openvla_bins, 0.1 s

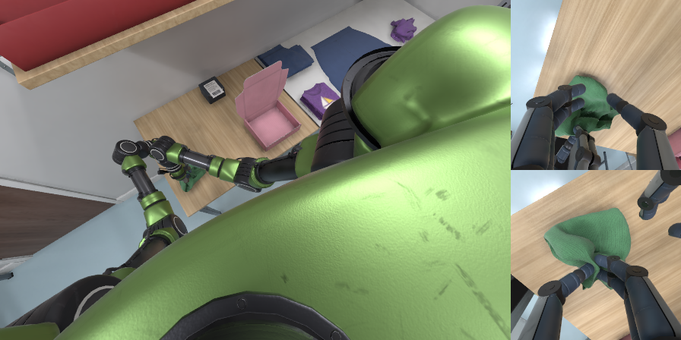R -338 15 848, -5 12 99, -22 -97 10, 0, tips 0 -10 145, 12 7 147, -12 6 147. L -416 -61 858, 13 28 95, 50 -85 18, 30, tips 0 24 145, 12 -23 147, -12 -23 147. Base. Camera 1700, 0 -31 -95

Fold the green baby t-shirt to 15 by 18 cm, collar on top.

131 128 131 128 128 128 0 128 128 128 128 128 128 128 128 128 128 128 128 128 128 128 61 128 128 128 128 128 128 128 128 128 128 128 128
